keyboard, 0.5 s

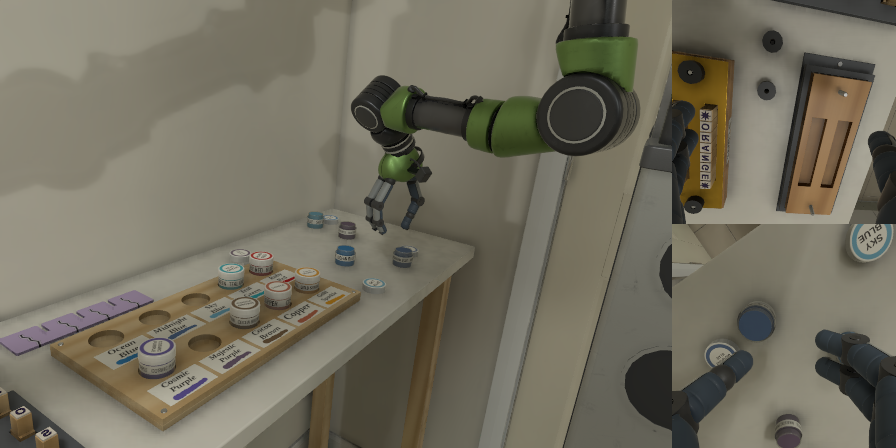R 136 291 924, -2 100 -2, -85 -2 -52, 47, tips 0 -33 146, 12 32 147, -12 31 147. L -460 260 158, 10 99 3, 86 -7 -50, 126, tips 0 75 145, 12 -74 147, -12 -74 147. Base. Camera 378, 3 31 95, 100 -8 0

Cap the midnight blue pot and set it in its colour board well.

R> d37 f12 w49 e11 x1
